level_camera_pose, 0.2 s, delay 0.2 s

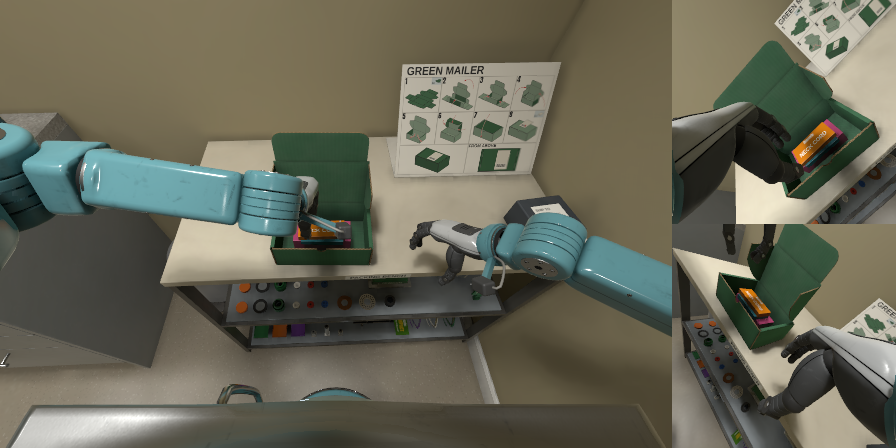R 187 505 269, -16 99 -5, -45 -3 89, 74, tips 16 3 124, 21 91 125, 4 92 125. L -52 439 321, 0 100 5, -6 5 -100, 38, tips 15 -19 125, 21 -73 126, 4 -72 126. Base. Head 0 54. Camera 622, 0 81 58, 100 0 0
R547626317484599495455497589074t500500500i500500500m500500500 L487610330500600505494505400038t500500500i500500500m500500500 B500500500 E500500

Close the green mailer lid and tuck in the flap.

R536626331471596496479497598069t500502500i500498500m500497500 L490590340501599510496510401035t500498500i500501500m500501499
